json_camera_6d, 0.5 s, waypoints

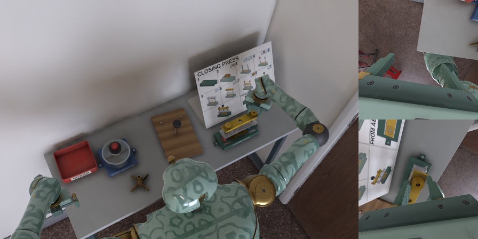R 338 -30 1703, -4 52 85, 89 40 -20, 40. L -424 328 1345, -4 53 85, 91 -34 25, 110. Base. Camera 1559, 3 -53 -85
{"right": {"position": [0.338, -0.030, 1.703], "rotation": [0.445, -0.754, 0.484, 0.895, 0.397, -0.205], "gripper": 0.040}, "left": {"position": [-0.424, 0.328, 1.345], "rotation": [-0.417, -0.780, 0.467, 0.908, -0.336, 0.249], "gripper": 0.110}, "base": [0.000, 0.000, 0.000]}

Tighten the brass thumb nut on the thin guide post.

{"right": {"position": [0.338, -0.030, 1.702], "rotation": [0.448, -0.753, 0.482, 0.893, 0.398, -0.208], "gripper": 0.000}, "left": {"position": [-0.425, 0.329, 1.345], "rotation": [-0.417, -0.778, 0.469, 0.908, -0.337, 0.249], "gripper": 0.110}, "base": [0.000, 0.000, 0.000]}
